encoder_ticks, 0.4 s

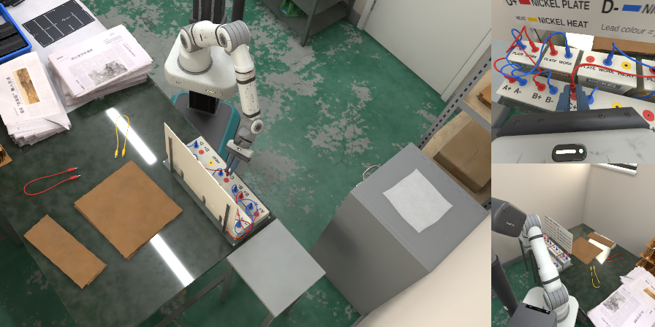R joints -47 41 112 -92 42 143, 561 313 119, 73 -20 -65, -27 -96 0, 11. Torso joints 480. Base. Camera 1517 449 1888, -50 -4 -87, -26 96 10
1518,2514,3324,1004,2526,3677,11,480,0,0,2048

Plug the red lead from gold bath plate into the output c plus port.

1517,2542,3321,965,2536,3719,0,480,0,0,2048
